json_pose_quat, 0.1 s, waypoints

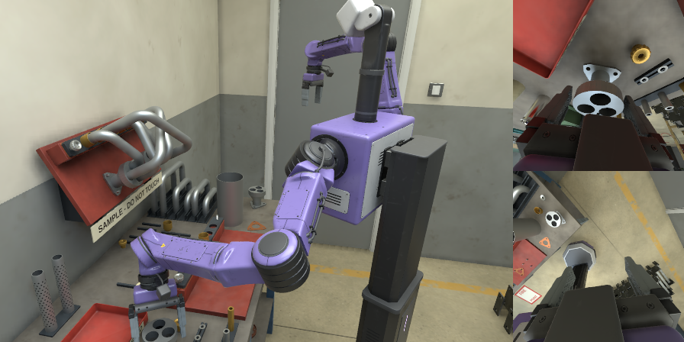R 468 -379 1267, 0 0 -100, 0 -100 0, 94. L 214 614 866, -30 17 -94, -49 -87 0, 94. Base. Camera -348 932 1523, 61 -71 -36, -75 -66 2
{"right": {"position": [0.468, -0.379, 1.267], "rotation": [0.000, -1.000, 0.000, 0.000], "gripper": 0.094}, "left": {"position": [0.214, 0.614, 0.866], "rotation": [0.045, -0.953, 0.249, 0.168], "gripper": 0.094}, "base": [0.000, 0.000, 0.000]}

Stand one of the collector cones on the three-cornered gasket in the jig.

{"left": {"position": [0.213, 0.614, 0.866], "rotation": [0.044, -0.952, 0.250, 0.172], "gripper": 0.054}}
